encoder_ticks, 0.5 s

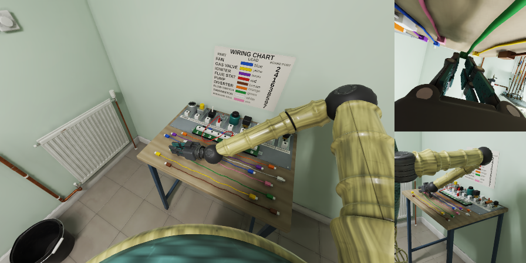R joints 98 28 49 119 -36 30 127, 655 138 55, 42 84 -34, -89 45 0, 15. Torso joints 681. Base. Camera 133 2 684, 72 2 -69, 3 -100 0
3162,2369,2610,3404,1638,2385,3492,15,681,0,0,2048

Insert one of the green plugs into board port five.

3377,2340,2527,3432,1827,2255,3486,8,681,0,0,2048
